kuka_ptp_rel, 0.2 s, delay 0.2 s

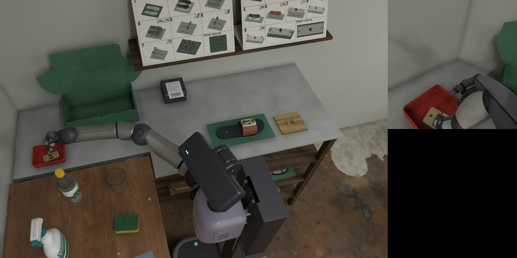R joints 109 51 54 46 -98 -41 93, 680 -504 89, 58 16 -80, 27 -96 0, 30, tips 12 10 104, 13 68 105, 5 36 60, -8 34 53. Torso joints 724. Base. Camera 251 399 1274, -16 -58 -80, -97 24 2

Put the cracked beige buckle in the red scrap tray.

PTP_REL {A1 4.16, A2 3.00, A3 -1.17, A4 6.23, A5 -2.97, A6 -2.69, A7 2.50}
GRIP(29.8)
